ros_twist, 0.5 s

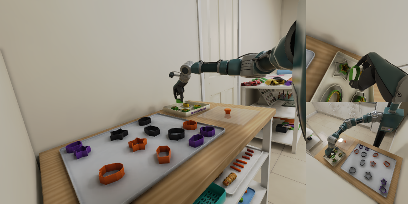R 639 -512 940, 0 1 -100, 88 -47 -1, 32, tips 15 13 125, 15 75 125, 6 45 63, -10 42 56, -22 42 51. Base. Camera 128 314 1147, 65 -73 -21, -75 -65 -12

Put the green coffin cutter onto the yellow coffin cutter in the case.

twist: {linear: {x: -0.008, y: -0.139, z: -0.007}, angular: {x: 0.00, y: -0.01, z: 0.02}}
gripper: {position: 0.017}
thumb: {thumb_x: 0.000, thumb_y: 0.000, thumb_z: 0.000}
index: {index_x: 0.000, index_y: 0.000, index_z: 0.000}
middle: {middle_x: 0.000, middle_y: 0.000, middle_z: 0.000}
ring: {ring_x: 0.000, ring_y: 0.000, ring_z: 0.000}
little: {little_x: 0.000, little_y: 0.000, little_z: 0.000}
cmd_vel: {linear: {x: 0.000, y: 0.000}, angular: {z: 0.000}}
